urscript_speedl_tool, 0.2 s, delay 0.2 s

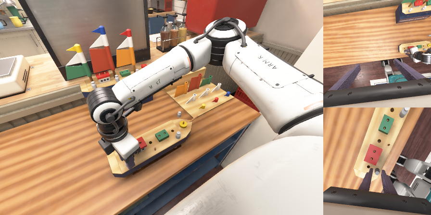R -118 447 200, 0 100 0, 73 0 -69, 32. L -422 30 81, 0 100 0, 84 0 53, 128. Base. Head -32 44. Camera 547, 0 69 72, 100 0 0

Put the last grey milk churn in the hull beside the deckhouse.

speedl(in_tool([0.132, -0.080, -0.086, 0.00, 0.00, 0.00]), a=5) # right
rq_move(186) # right
speedl(in_tool([0.000, 0.000, 0.000, 0.00, 0.00, 0.00]), a=5) # left
rq_move(0) # left
set_base([0.000, 0.000, 0.00])
set_head([0.00, 0.00])
